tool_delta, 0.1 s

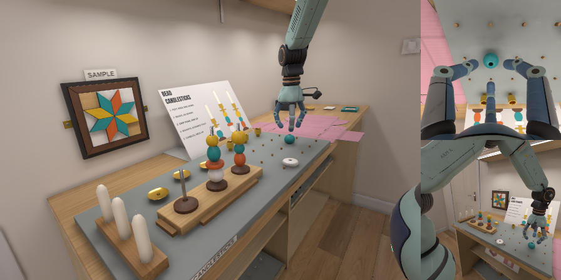R 284 217 762, 0 100 -1, -96 0 -28, 52, tips 0 -34 147, 29 17 147, -30 17 147. Base. Camera 1109, -3 31 95, 100 9 0

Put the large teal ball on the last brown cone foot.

R500500504500500500501t500500500i500500500m500501500 B500500500
